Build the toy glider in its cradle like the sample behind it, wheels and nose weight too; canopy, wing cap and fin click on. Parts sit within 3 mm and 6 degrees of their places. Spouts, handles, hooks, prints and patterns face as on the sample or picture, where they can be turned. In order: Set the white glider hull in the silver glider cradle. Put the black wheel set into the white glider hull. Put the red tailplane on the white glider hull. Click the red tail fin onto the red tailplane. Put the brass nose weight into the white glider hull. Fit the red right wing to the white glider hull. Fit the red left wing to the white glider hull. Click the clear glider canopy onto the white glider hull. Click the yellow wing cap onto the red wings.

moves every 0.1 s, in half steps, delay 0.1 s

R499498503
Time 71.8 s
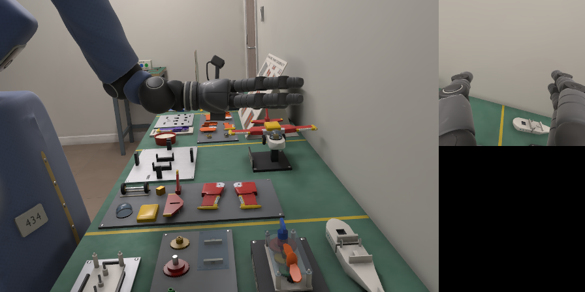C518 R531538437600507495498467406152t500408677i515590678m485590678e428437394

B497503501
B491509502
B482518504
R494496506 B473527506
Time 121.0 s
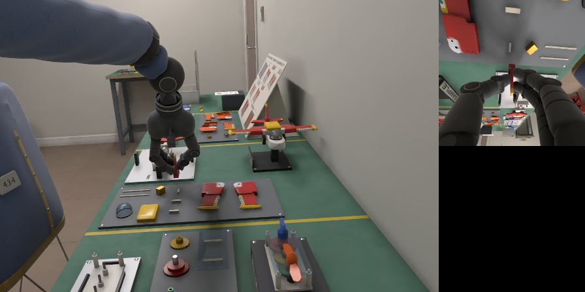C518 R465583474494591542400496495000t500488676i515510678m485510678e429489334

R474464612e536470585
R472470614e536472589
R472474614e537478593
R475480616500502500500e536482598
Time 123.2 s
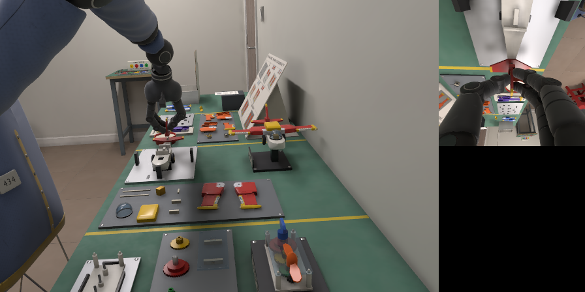C518 R452577541492591541400493496000t500488676i515510678m485510678e450477396

R497504503
R497504505
R497504505
R497504505
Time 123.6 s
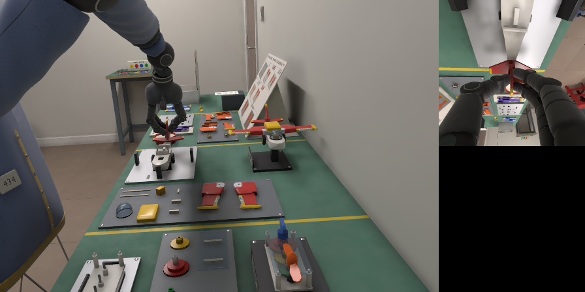C518 R452578541492591541400493496000t500488676i515510678m485510678e451478397

R497504503
R498504501
hold
hold
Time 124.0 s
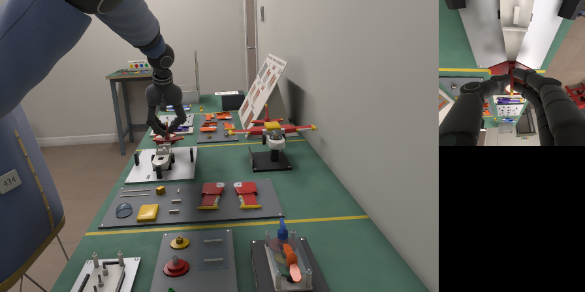C518 R452580541492591541400492496000t500488676i515510678m485510678e451479397

hold
R499504503t500518491i500484493m500484493
R499512503t500524487i500480490m500480490
R499516503
R498522501498500501500t500524487i500480490m500479490
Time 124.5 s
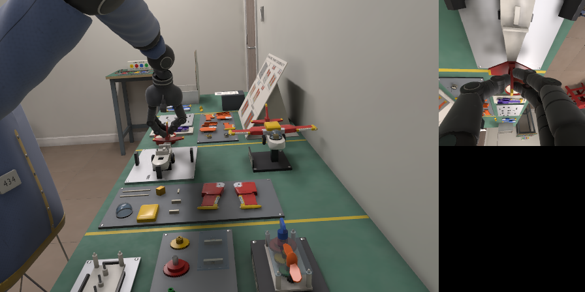C518 R452580542492591541400493496000t500489675i515510677m485510677e452480397

R498520501t500525487m500480491
hold
hold
R498514501
R498508501
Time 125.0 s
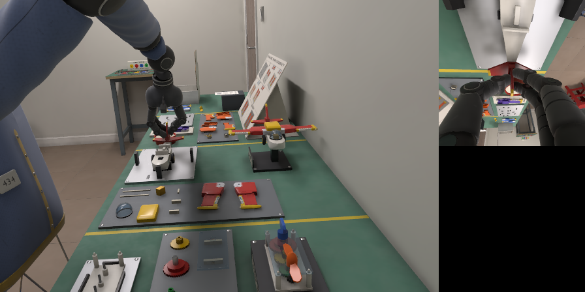C518 R451580542491591541400492496000t500489675i515510677m485510677e452480397

R498502501
R498498501
R498498501
hold
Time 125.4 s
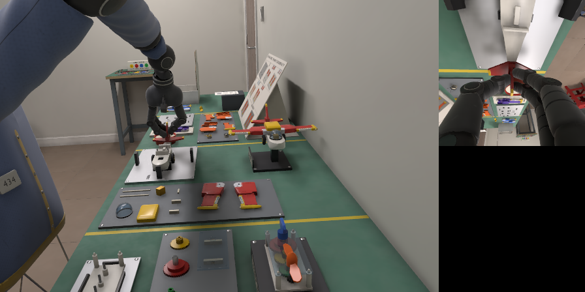C518 R452580541491591541400492496000t500489675i515510677m485510677e452480397

hold
Rt500515493i500488495m500487494
Rt500499503i500506503m500507503
Rt500463511i500542509m500536509
Rt500433506i500572503m500566505
Rt500433499i500561500m500560500
Ri500535495m500539495
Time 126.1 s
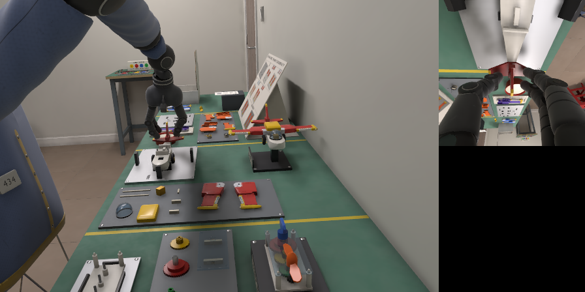C518 R452580541491591541400492496066t500456686i515546686m485542686e452480397

Rt500478493i500520494m500525493
R499498503
Rt500492497
R498496494499504496500t500506498i500495498m500494498e491490497
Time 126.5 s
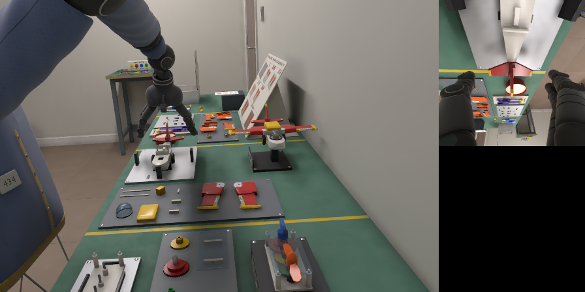C518 R452580541491591541400492496152t500411678i515587680m485587679e452479398

R498494480495510491500t500511499i500490499m500489499e479474492
R500488460493516485500t500511499i500490499m500489499e465462484
R500488441491524480500t500510500i500489500m500489500e453450478
R502488422490532476500t500508500i500488500m500488500e444446470
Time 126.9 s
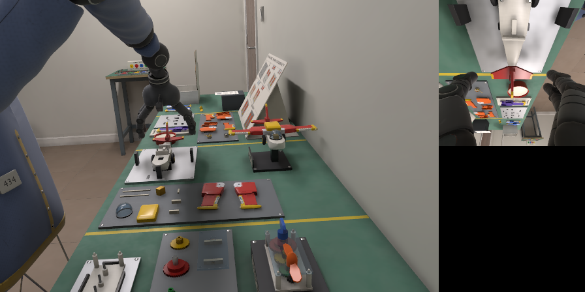C518 R452579535502593538400500506135t500420677i515578678m485577678e444471394

R504486404490538476500t500506500i500488500m500488500e439446461
R507488393492542482500t500506500i500489500m500488500e441456450
R507494386496544489500t500506500i500488500m500488500e450470437
R508500384497542499500t500507500i500488500m500488500e463490426
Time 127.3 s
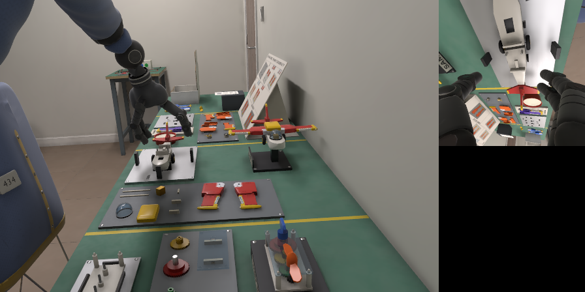C518 R454577513526592529407515534111t500429677i515564678m485562678e432462383

R512504382497540509500t500508500i500488500m500488500e474506416
R514510382496540518500t500509500i500488499m500488497e483520411
R512512384494540527500t500509500i500488494m500488492e489530409
R512516389494538532500t500510499i500488488m500487486e493536414
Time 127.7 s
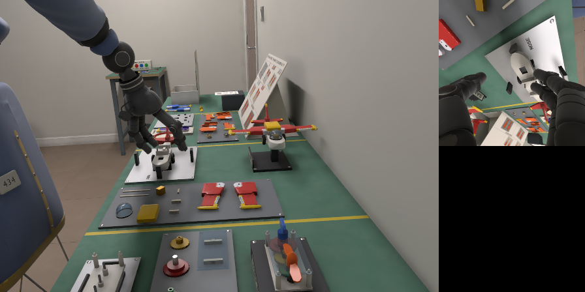C518 R456578490527594521418510557090t500437677i515551678m485549677e428464368

R511520399494534532500t500510500i500487484m500488486e496538423
R510522415494530527500t500510499i500489488m500489490e500536441
R506518435495524523500t500512491i500490494m500490496
R505512456494516515500t500512486i500491498m500491498
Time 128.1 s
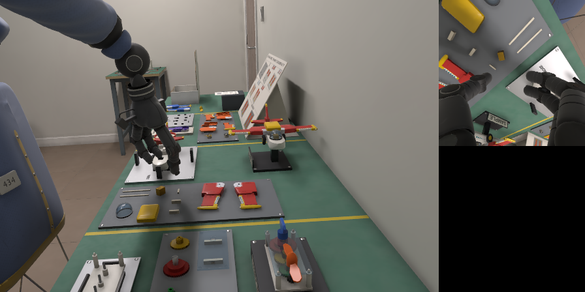C518 R458583466509599514436495577058t500451676i515532661m485531661e426473349

R501506479496508508500t500512484i500494499
R500502494t500510490i500494500m500494500
Rt500508495i500495500
R498500501498500501500t500506499i500495500m500497500
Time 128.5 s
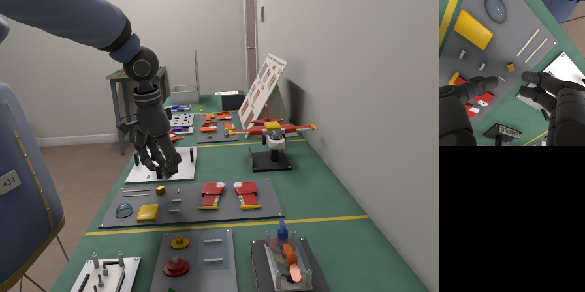C518 R458584461504599512441493580034t500467659i515524660m485523660e426474347

Rt500505500
Rt500506500i500499500
Rt500504499i500499499m500498499
Rt500508497i500495498m500494498
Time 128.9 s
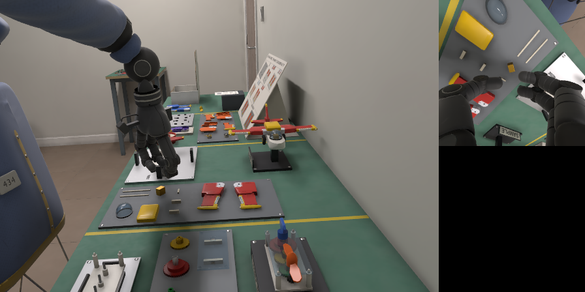C518 R458584461504599512441493580025t500473659i515521660m485521660e426474348

Rt500501500i500499500m500499500
Rt500505498i500496498m500496498
R499504503t500500502i500503501m500503501
R499512503
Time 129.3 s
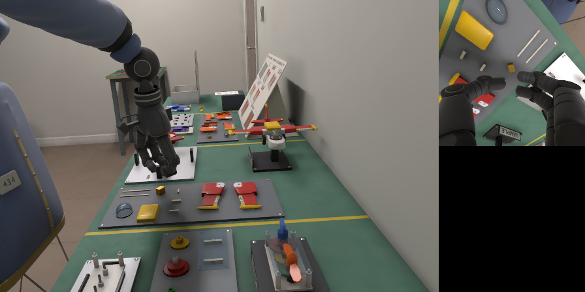C518 R458585461504599512441493580016t500479657i515517659m485517659e427475348

R496524501
R496532501
R499532503502500499500e513518496
R499528503
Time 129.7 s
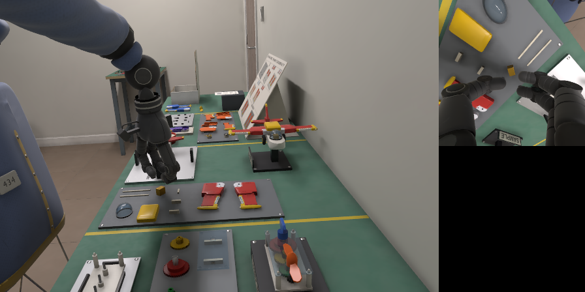C518 R458591461504599512441493580020t500478659i515521660m485520660e430477348

R496522501
R496518501
R498510501
hold
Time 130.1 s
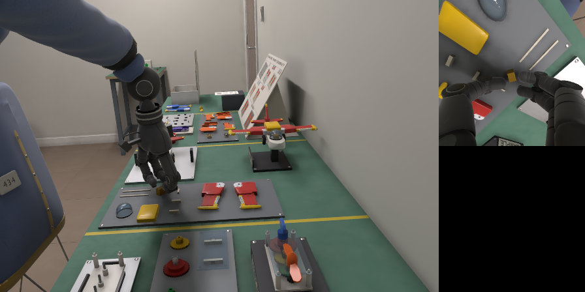C518 R458596461504599512441492580020t500478659i515521660m485520660e432480348

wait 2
R499498503
Rt500505500i500496500m500496500
Rt500506500i500495500m500495500
Ri500495500m500495500
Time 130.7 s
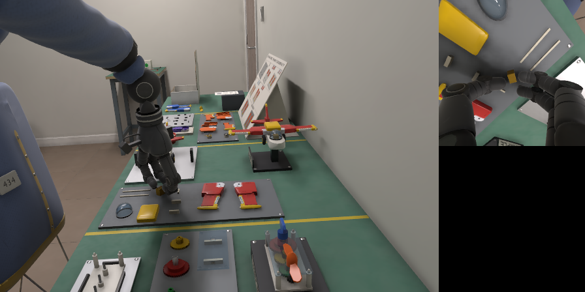C518 R458596461504599512441492580019t500479659i515520660m485520660e432480348

Rt500504500i500495500m500495500
Rt500503500i500495500m500495500
Rt500503500i500495500m500495500
Rt500499499i500500499m500495500
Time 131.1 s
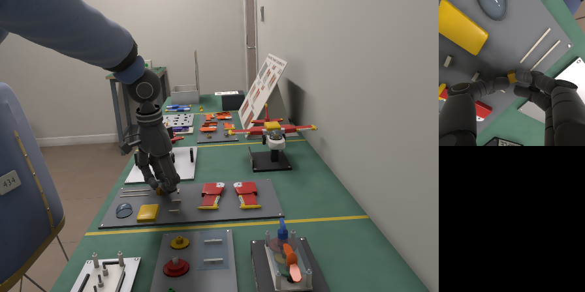C518 R458596461504599512441492580007t500485659i515514660m485514660e432480348

Ri500500499m500495500
Rt500502499i500498499m500500499
Rt500505498i500496499m500499499
Rt500507497i500494498m500498498
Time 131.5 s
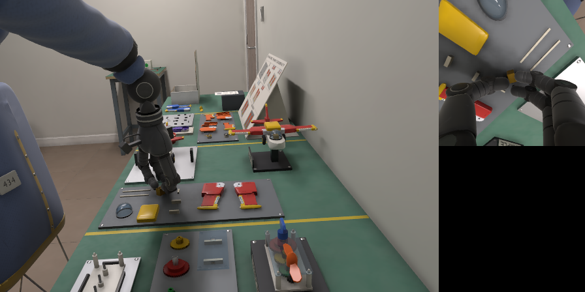C518 R458596461504599512441492580004t500484659i515514660m485509660e432480348

Rt500508496i500492497m500496498
hold
Ri500491496
hold
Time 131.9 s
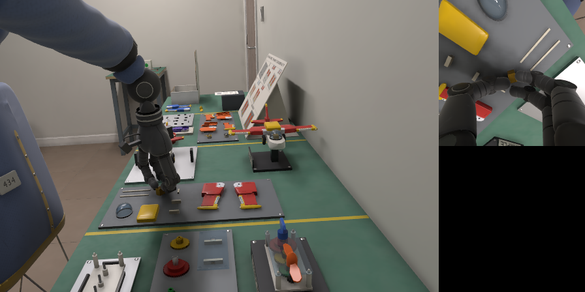C518 R458596461504599512441492580002t500486659i515515661m485506658e432480348

hold
R498490507500498500500
R496480514500494500500
R494470527503488495500
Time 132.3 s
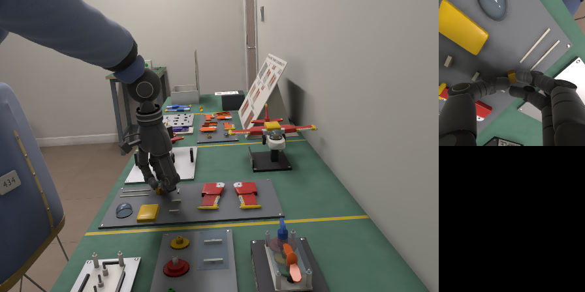C518 R458595462504599513440492580002t500486659i515515661m485505657e431479349

R489464544504480492500t500508496i500489495m500499500e493480517
R485458564505470490500e495474531
R483456582506462485500e500474540
R482464592507458483500e507478546
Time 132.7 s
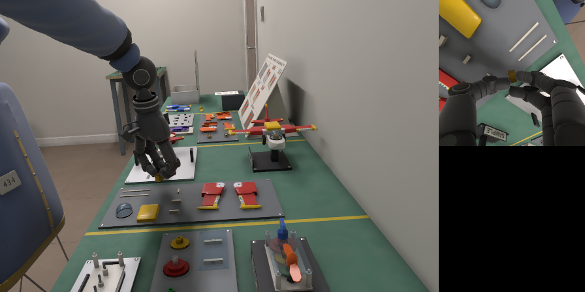C518 R456587473507598516426494567001t500486659i515515662m485505657e431473356

R481472597509454482500e511482551
R483484590507458483500
R485492575505464484500
R487500557504474488500
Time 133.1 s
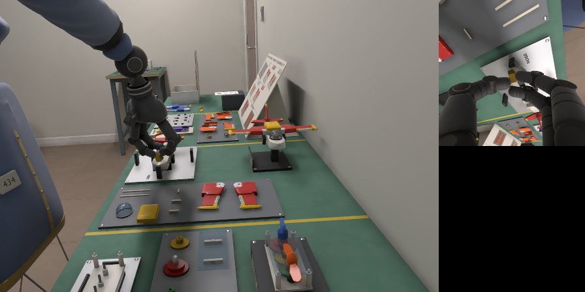C518 R453582490513597523410502544001t500487659i515515662m485505657e432469366

R490502539503482491500
R494502521503490495500
R497500509
R499500503502500499500
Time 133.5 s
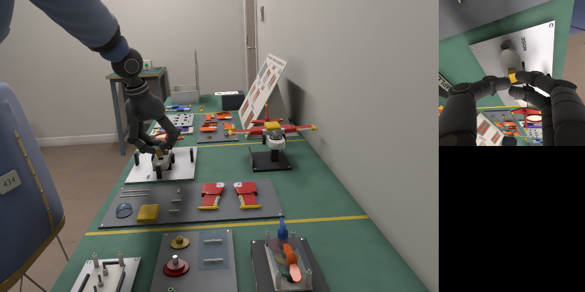C518 R452583499516595526405508530001t500487659i515515662m485505657e435469372

hold
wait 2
R499498503
hold
hold
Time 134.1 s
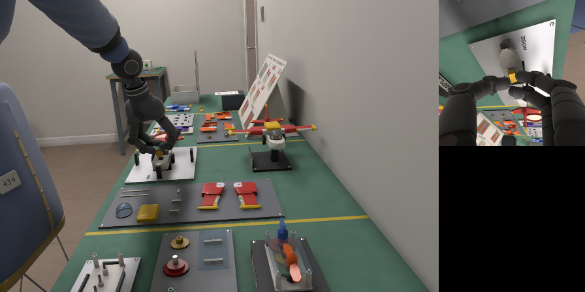C518 R452583500516595527405508530001t500487659i515515662m485505657e435469372

R501502502501500502500e501504496
R501504504500500506500
R501506504t500506496i500488493
R498506501
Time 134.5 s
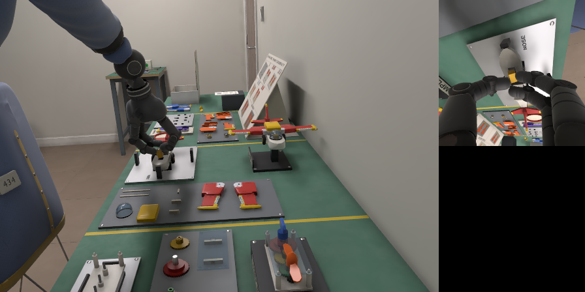C518 R452584500514595527405505530001t500486659i515515662m485505657e436470372

R496504499
R494500500
R496500501496500506500
R499502503493500511500
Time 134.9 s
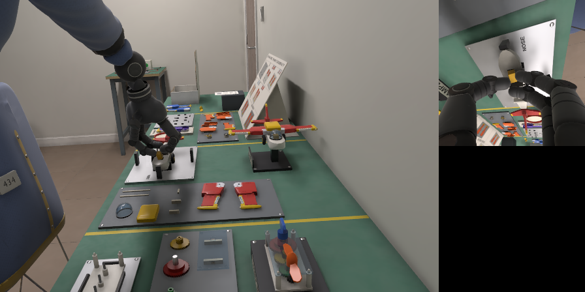C518 R452585499513595527405505530001t500486659i515515661m485505657e436470371

R501502504491500511500
R501502504489500512500
R501500504486500515500
R502500506487500517500
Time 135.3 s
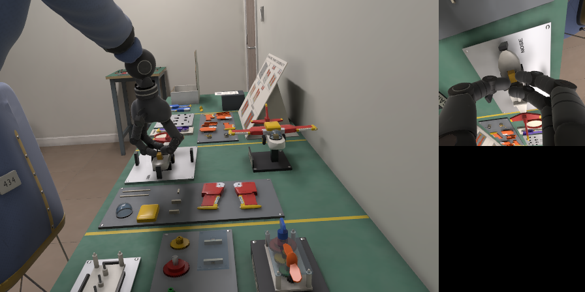C518 R452586500504598520405498530001t500486659i515515661m485505657e438471376

R503502508488500515500
R502502506491500511500
R501504504494500506500
R501504502
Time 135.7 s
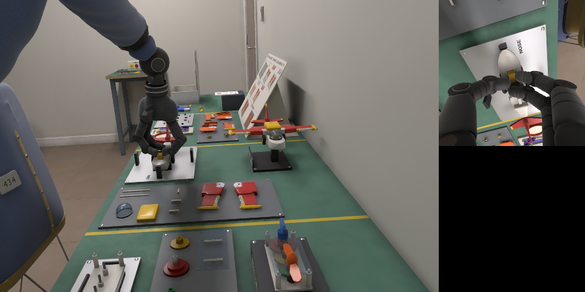C518 R453586500494599513405490531001t500486659i515515661m485505657e441471382

R499502503498500501500
hold
hold
R498500501t500504498i500494497
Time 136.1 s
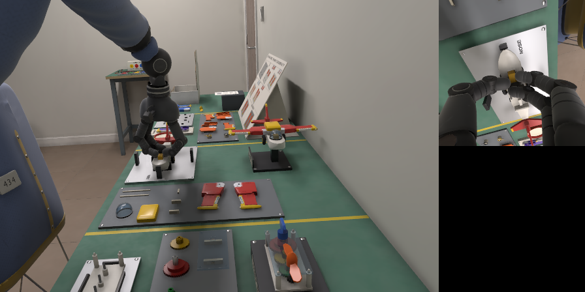C518 R453587500493599512405490531001t500486659i515515661m485505657e442471384

Rt500501500i500499500
R499488503t500498500i500502500m500502500e492494496
R499476503t500497500i500503500m500503500e488488496
R499460503t500495500i500505500m500505500e483484493
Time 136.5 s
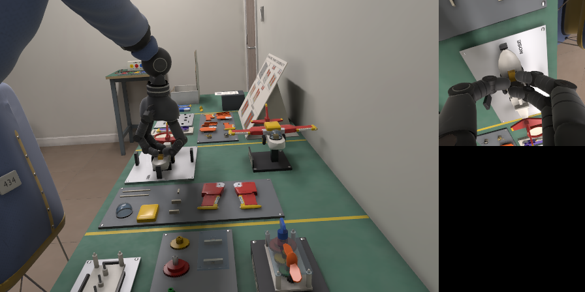C518 R453586500493599512405490531002t500485660i515515661m485505657e441471384

R498452501t500493499i500506499m500512501e480482492
R498456501t500495499i500503499m500511502e481484494
R499464503t500498499i500501499m500509502e485488494
R499480503e493494498
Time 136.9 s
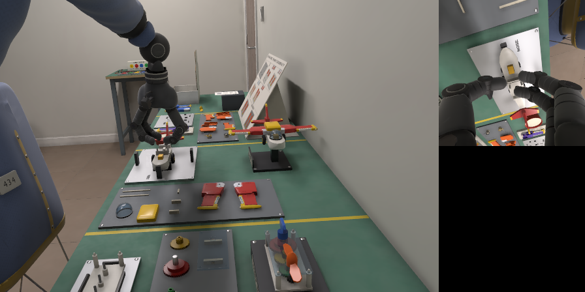C518 R453576500493599512405490531018t500479659i515520660m485517659e436466382

Re499498498
Rm500501501
Rm500501501
R497498503m500501501
Rt500492508i500508507m500509508
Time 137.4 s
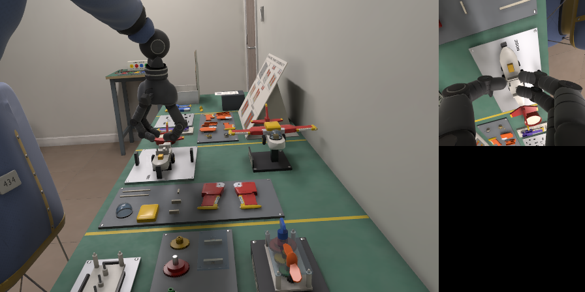C518 R453576500493599512405490531018t500479659i515520660m485519660e435465383

Rt500471519i500529518m500530518
Rt500448520i500548519m500548519
Rt500445510i500555510m500555510
Rt500461501
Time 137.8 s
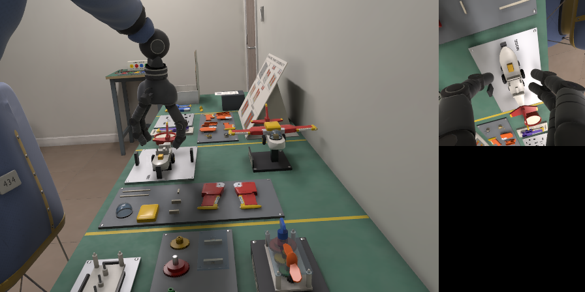C518 R453575500493599512405490531094t500440680i515557680m485557680e435465383

Rt500477496i500522498m500523497
Ri500511498m500511498
hold
R500498500t500503499i500497499m500497499
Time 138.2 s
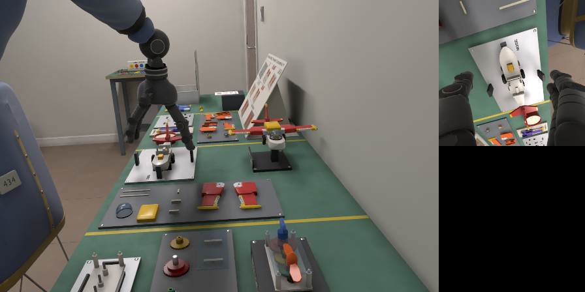C518 R453575500493599512405490531152t500409677i515589679m485589679e435465383

R509496489501498491500t500512500i500489500m500489500
R519494475504496482500i500489500m500489500
R530494458506494473500t500511499i500489499m500490499
R544496441504494467500t500507499i500490499m500490499
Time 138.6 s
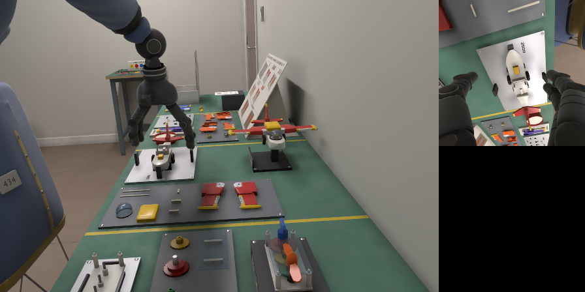C518 R457575495504599514404500528133t500421677i515577679m485577679e432464376

R558498426501492466500t500506500i500489500m500489500e462492435
R569502416497488472500t500506500i500488500m500488500e465500432
R576510410491486486500t500507500i500488500m500488500e481512443
R578516411487486500500t500508500i500488500m500488500e498518461
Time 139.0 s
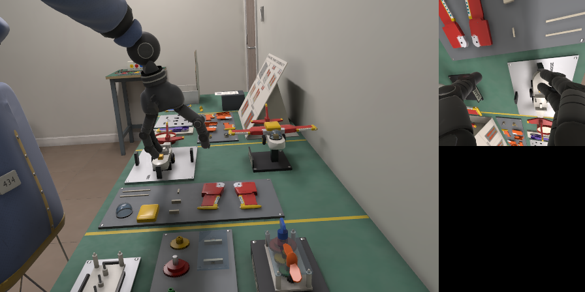C518 R470576479521597515404518521113t500428677i515564678m485565678e426463366

R576520418483488512500t500508500i500488500m500488500e511518484
R567524427482488521500t500508500i500488500m500488500e524516509
R553522445483490525500t500509500i500488500m500488500e527512525
R537516460487494523500t500509500i500489500m500489500e526506534
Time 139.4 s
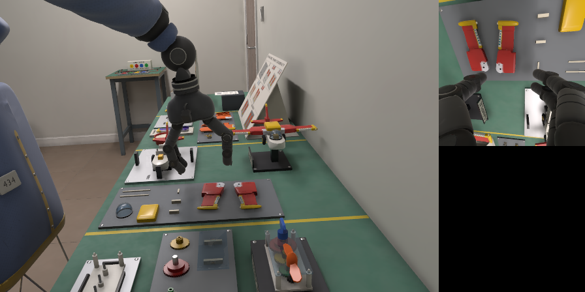C518 R485581461509599506401509510089t500438677i515550678m485550678e427467361

R522510478490496516500t500510500i500495500m500495500
R510504491494498508500t500509500i500496500m500496500
R501502497t500511500
Rt500501500
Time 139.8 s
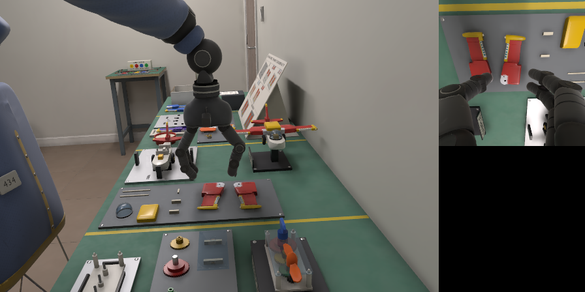C518 R489583456498600501400498507070t500450677i515542678m485542678e431468365

Rt500504499i500495499m500494499
Rt500505500i500499500m500499500
Rt500506500i500497500m500498500
Rt500502500i500502500m500502500
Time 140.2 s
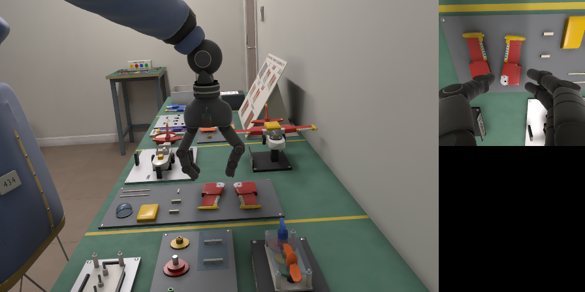C518 R489583456499600501400499507060t500457677i515539678m485539678e431468366

Rt500501500
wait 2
R498508501
R498518501
R498528501
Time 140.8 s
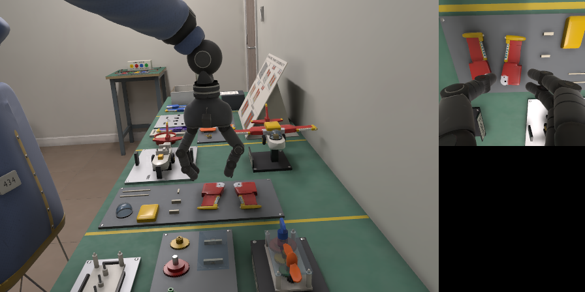C518 R489584456499600501400499507060t500458676i515541678m485541678e431468366

R499532503
R499530503
R498526501
R496518501
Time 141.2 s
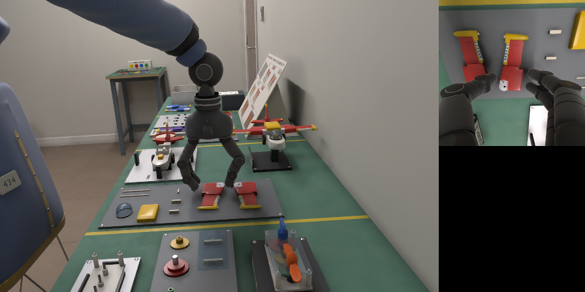C518 R489591456499600500400499507060t500458676i515541678m485541678e435472365

R496512501
R499504503
hold
hold
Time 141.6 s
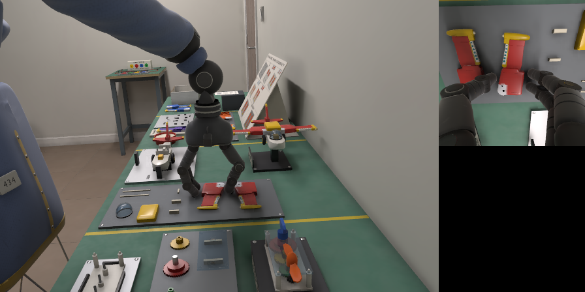C518 R489594456499600501400499507060t500458676i515541678m485541678e436473365

hold
Rt500504500i500496500m500496500
Rt500512500i500488500m500488500
Rt500512500
Rt500501500i500499500m500499500
Rt500505498i500498499m500498499
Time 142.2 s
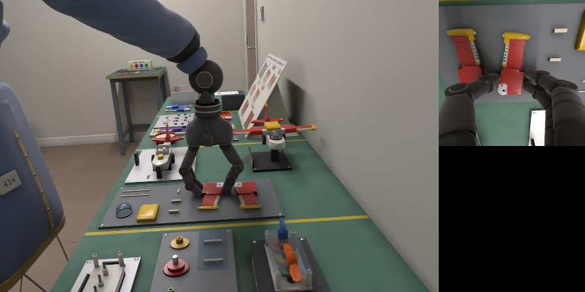C518 R489594456499600501400499507047t500464677i515534678m485534678e436473365

Rt500511497i500493498m500493498
Rt500515496i500490498m500489498
Ri500490498
Rt500514496i500488497m500488497
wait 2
R496490506500502500500i500489498
R490482509500506500500e494490506
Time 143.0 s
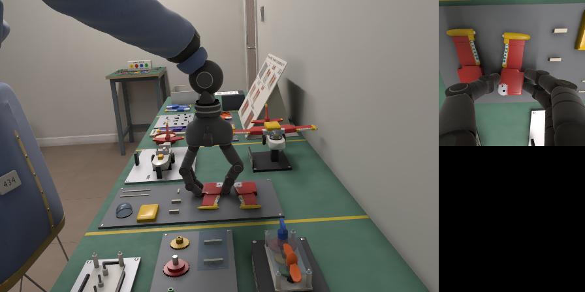C518 R489594456499600501400499507045t500466676i515533677m485533678e436473365

R483472520500514500500
R473466532500522500500
R460464545498534501500
R451462556498542501500
